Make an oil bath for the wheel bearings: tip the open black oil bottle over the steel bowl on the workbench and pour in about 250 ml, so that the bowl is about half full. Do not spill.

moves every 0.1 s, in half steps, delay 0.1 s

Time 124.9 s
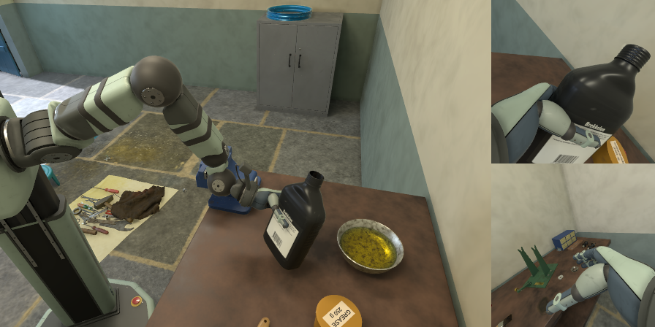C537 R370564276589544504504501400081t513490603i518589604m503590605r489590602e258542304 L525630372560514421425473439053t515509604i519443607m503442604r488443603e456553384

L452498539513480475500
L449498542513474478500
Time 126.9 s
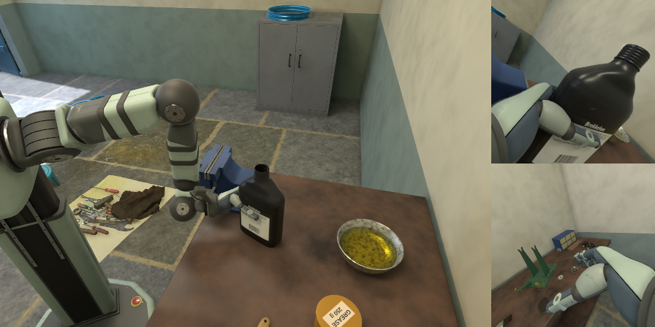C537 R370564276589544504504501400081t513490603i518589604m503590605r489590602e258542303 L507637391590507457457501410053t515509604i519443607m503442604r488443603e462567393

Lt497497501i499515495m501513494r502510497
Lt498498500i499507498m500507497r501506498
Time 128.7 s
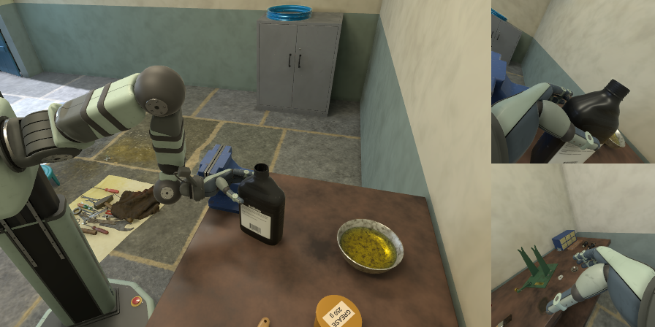C537 R370564276589544504504501400081t513490603i518589604m503590605r489590602e258542303 L498624394590509457457501410080t512510603i518411604m504410605r490410602e457554382

L511400498507510499500e439418466
L521400487510518496500e433424466
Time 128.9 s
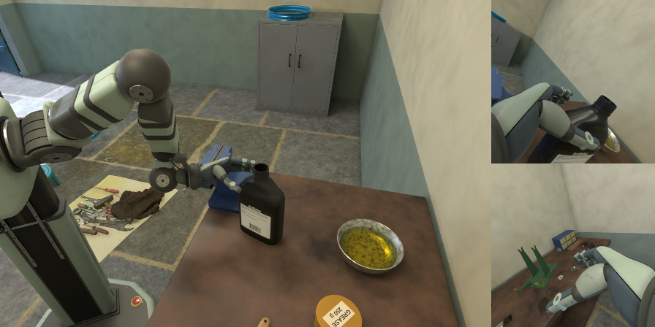C537 R370564276589544504504501400081t513490603i518589604m503590605r489590602e258542303 L498612394589509455455501411080t513510603i518411604m504410605r490410602e448541378

L526404478510522496500e430428481
L524410466511526498500e431440478
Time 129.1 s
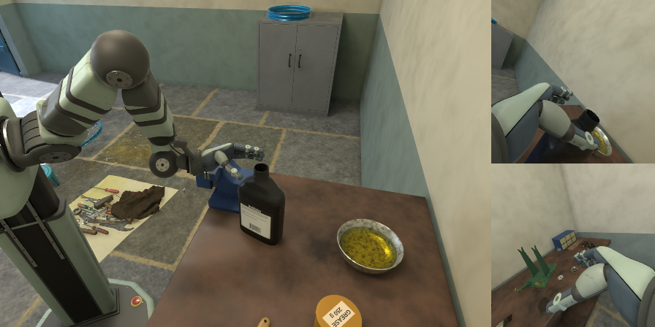C537 R370564276590544504504501400081t513490603i518589604m503590605r489590602e258542303 L500604393586510451450504413080t513510603i518411604m504410605r490410602e444538376

L517420459511528501500e439464457
L506432455511528504500e450478458
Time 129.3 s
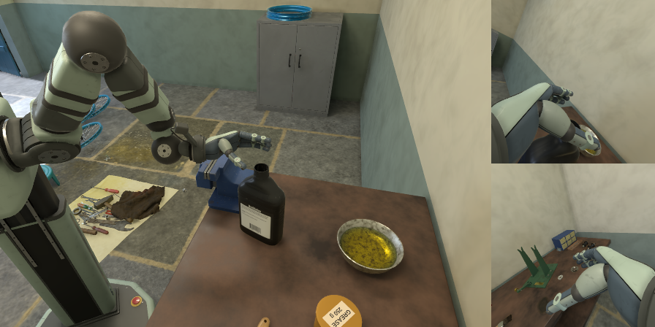C537 R370564276589544504504501400081t513490603i518589604m503590605r489590602e258542303 L503594389582512443442508419080t513510603i518411604m504410605r490410602e437531374

L496444459508524503500e459478477
L492458467507520502500e465480490
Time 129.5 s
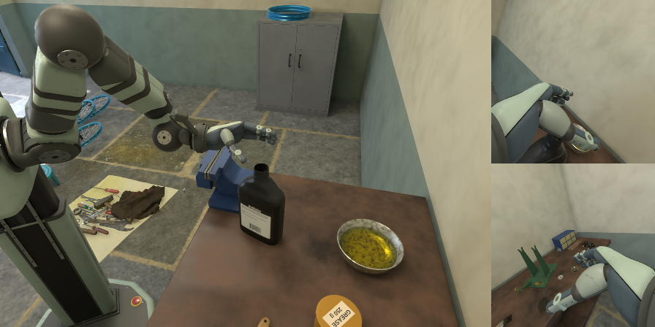C537 R370564276590544504504501400081t513490603i518589604m503590605r489590602e258542303 L504586382574516434432511427080t513510603i518411604m504410605r490410602e429527368

L490468477505516503500e470484497
L492482488
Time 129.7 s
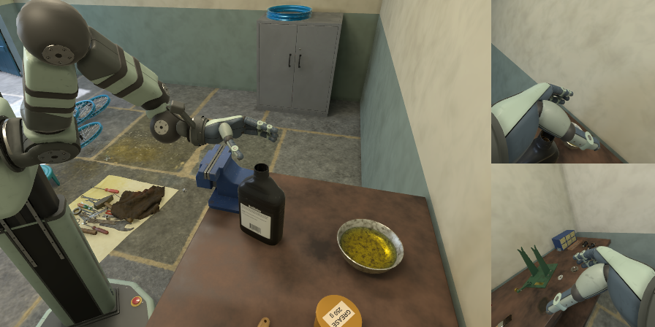C537 R370564276589544504504502400081t513490603i518589604m503590605r489590602e258542303 L503583379570518431429511431080t513510603i518411604m504410605r490410602e428526368

hold
hold
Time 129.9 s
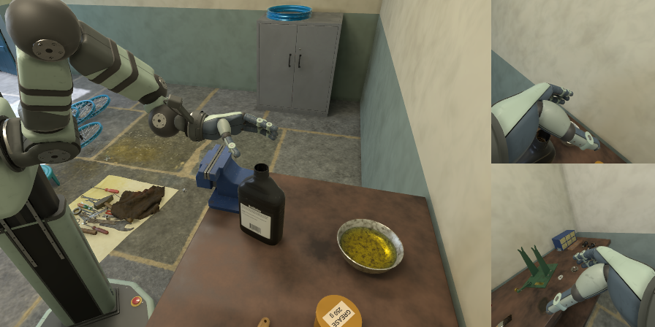C537 R369564276590544504504501400081t513490603i518589604m503590605r489590602e258542303 L502580377567520428426511434080t513510603i518411604m504410605r490410602e425525367

hold
hold
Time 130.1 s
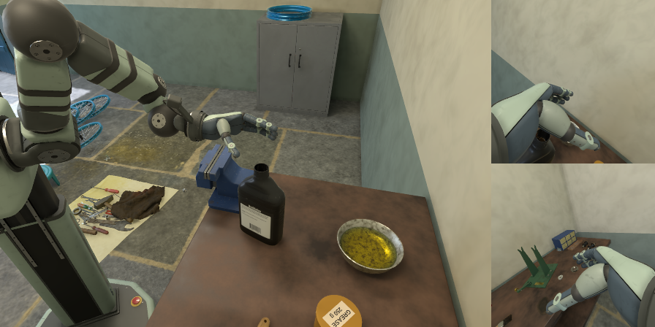C537 R369564276590544504504501400081t513490603i518589604m503590605r489590602e258542303 L502580377567519428426511434080t513510603i518411604m504410605r490410602e425525367

hold
L498498504
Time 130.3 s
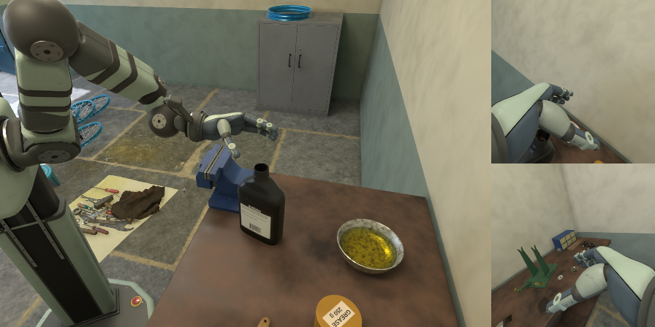C537 R370564276589544504504502400081t513490603i518589604m503590605r489590602e258542303 L503581377567520428426511434080t513510603i518411604m504410605r490410602e425525367

L498500504
L498500504
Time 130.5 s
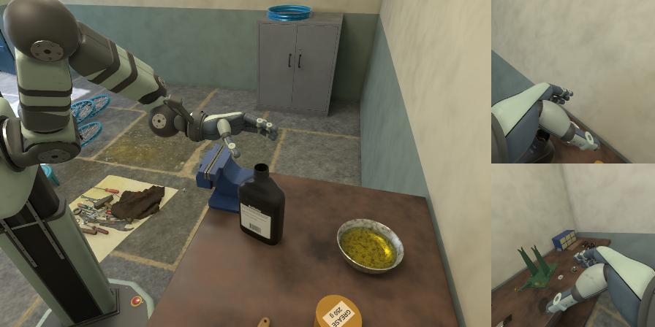C537 R370564276590544504504501400081t513490603i518589604m503590605r489590602e258542303 L503580377567519428426511434080t513510603i518411604m504410605r490410602e425525368

hold
hold
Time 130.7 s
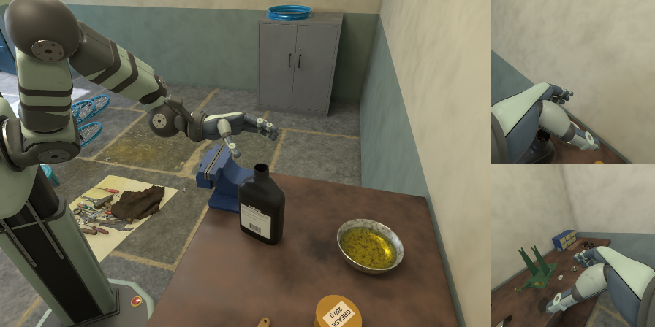C537 R370564276590544504504501400081t513490603i518589604m503590605r489590602e258542303 L503581377567519428426512434080t513510603i518411604m504410605r490410602e425525368

hold
hold
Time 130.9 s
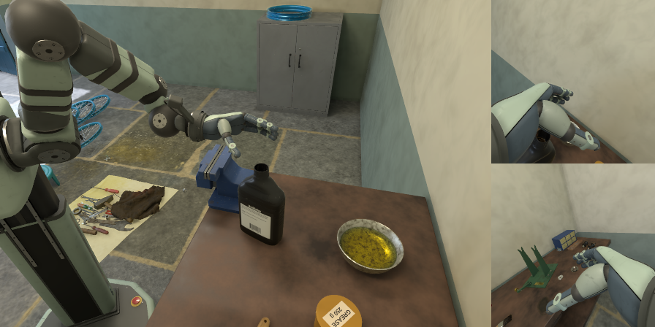C537 R370564276590544504504501400081t513490603i518589604m503590605r489590602e258542303 L503581377567519428426511434080t513510603i518411604m504410605r490410602e425525368

hold
hold
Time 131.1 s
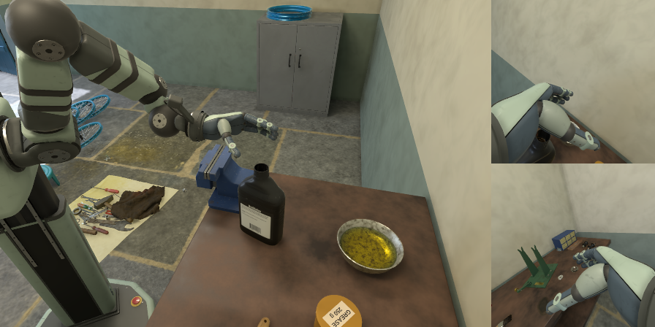C537 R370564276590544504504501400081t513490603i518589604m503590605r489590602e258542303 L503581377567519428426511434080t513510603i518411604m504410605r490410602e425525368

hold
hold
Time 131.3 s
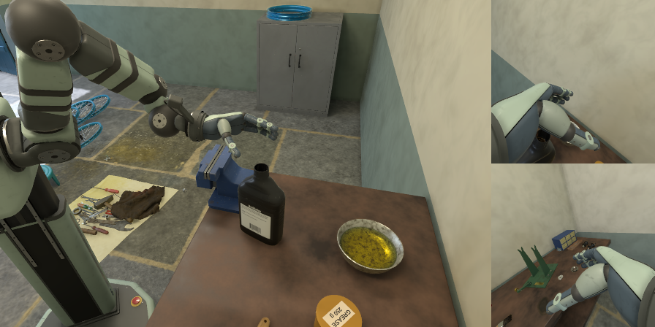C537 R370564276590544504504501400081t513490603i518589604m503590605r489590602e258542303 L503581377567519428426511434080t513510603i518411604m504410605r490410602e425525368

hold
hold
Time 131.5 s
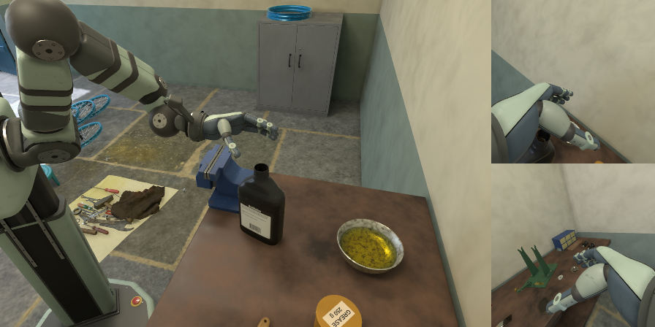C537 R370564276590544504504501400081t513490603i518589604m503590605r489590602e258542303 L503581377567519428426511434080t513510603i518411604m504410605r490410602e425525368

hold
hold
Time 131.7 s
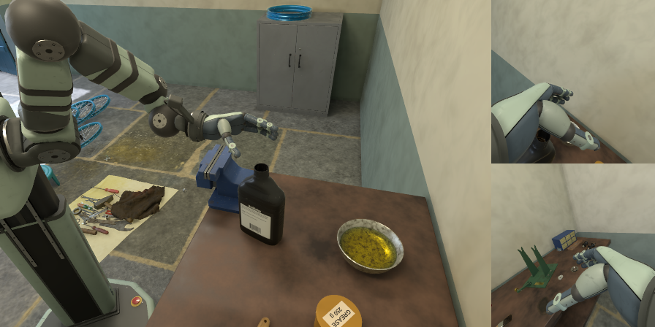C537 R370564276590544504504501400081t513490603i518589604m503590605r489590602e258542303 L503581377567519428426511434080t513510603i518411604m504410605r490410602e425525368

hold
hold
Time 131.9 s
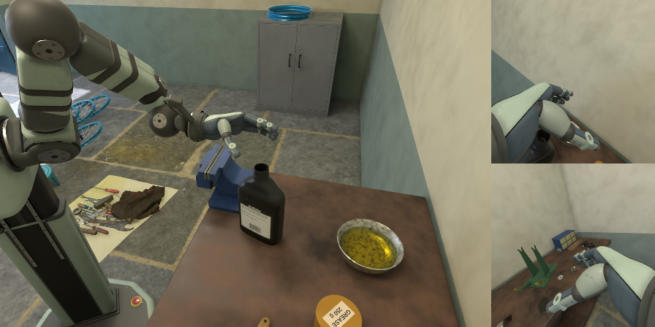C537 R370564276589544504504501400081t513490603i518589604m503590605r489590602e258542303 L503581377567519428426511434080t513510603i518411604m504410605r490410602e425525368

hold
hold
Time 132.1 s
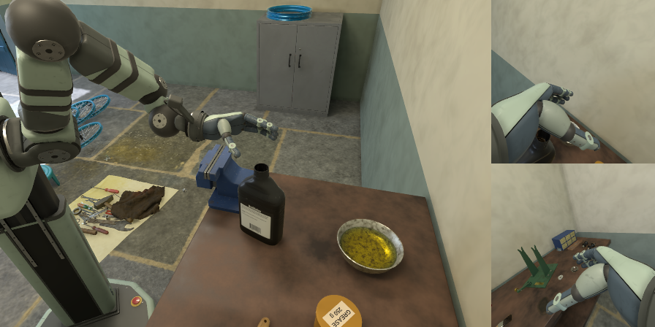C537 R370564276590544504504501400081t513490603i518589604m503590605r489590602e258542303 L503581377567519428426511434080t513510603i518411604m504410605r490410602e425525368

hold
hold
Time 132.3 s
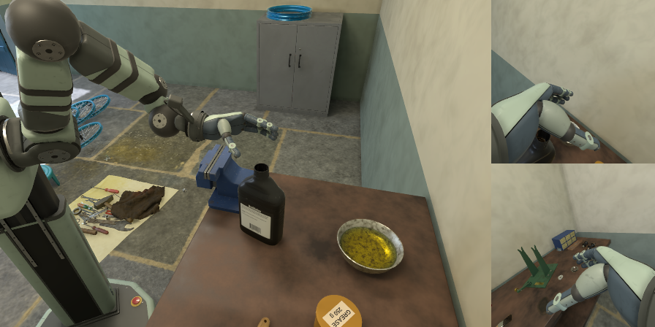C537 R370564276590544504504501400081t513490603i518589604m503590605r489590602e258542303 L503581377567519428426511434080t513510603i518411604m504410605r490410602e425525368

hold
hold
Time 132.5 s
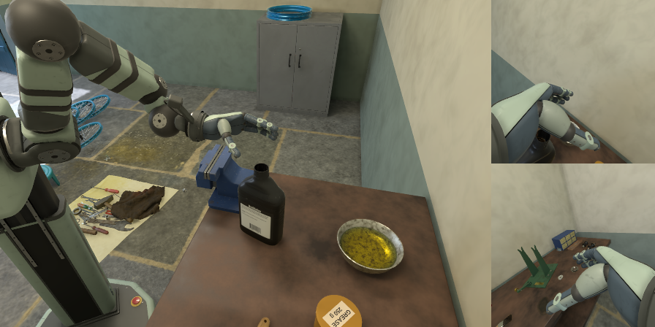C537 R370564276590544504504501400081t513490603i518589604m503590605r489590602e258542303 L503581377567519428426511434080t513510603i518411604m504410605r490410602e425525368

hold
hold
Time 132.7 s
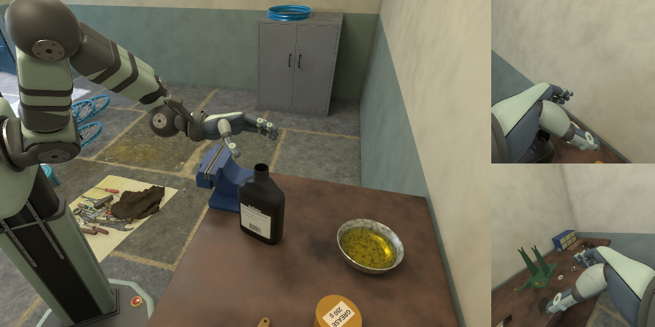C537 R370564276590544504504501400081t513490603i518589604m503590605r489590602e258542303 L503581377567519428426511434080t513510603i518411604m504410605r490410602e425525368

done
